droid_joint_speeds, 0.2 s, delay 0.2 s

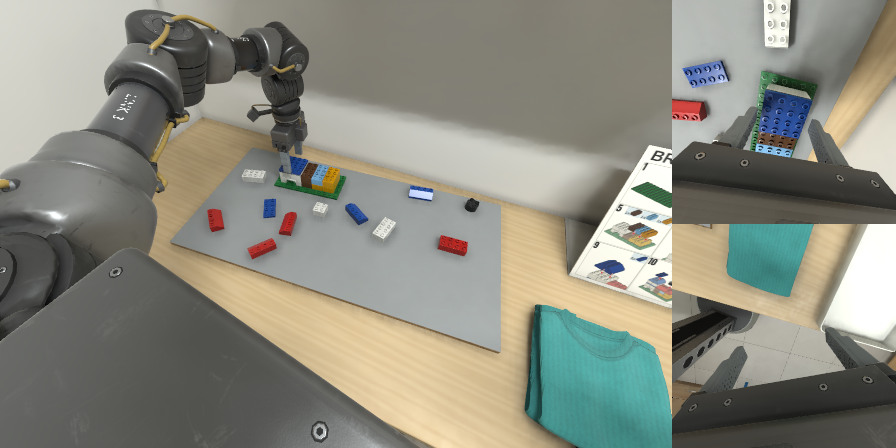R joints 160 65 -135 142 -84 32 121, 313 -409 284, 0 0 -100, 61 -79 0, 110. L joints 97 41 -117 58 -73 16 33, 606 488 85, 0 1 -100, 97 26 0, 72. Torso joints 736. Base. Head 32 51. Camera 115 40 606, 53 33 -78, 53 -85 0

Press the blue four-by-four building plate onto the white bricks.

[0.01, 0.01, 0.00, 0.01, -0.01, 0.00, 0.00, 0.00, 0.01, 0.02, 0.01, 0.05, 0.00, -0.02, 0.03, 0.66, 0.000, 0.000, 0.000, 0.00, 0.00, 0.00]
